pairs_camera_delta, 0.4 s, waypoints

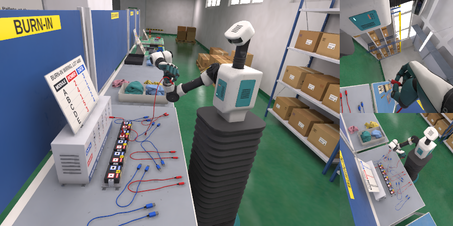R 7 -162 1094, -2 93 -38, 76 -23 -61, 0, tips 17 35 106, 19 56 109, 6 45 63, -10 43 56, -22 42 51. Base. Camera 1619, 8 -89 -44

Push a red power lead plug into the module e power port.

position x=+25 y=-1 z=-16 rotation rx=-4.0 ry=-4.6 rz=+0.8 thumb thumb_x=+1 thumb_y=+9 thumb_z=-4 index index_x=+1 index_y=-9 index_z=-5 middle middle_x=+0 middle_y=+0 middle_z=+0 ring ring_x=+0 ring_y=+0 ring_z=+0 little little_x=+0 little_y=+0 little_z=+0 | base forward=+0 left=+0 turn_left=+0.0
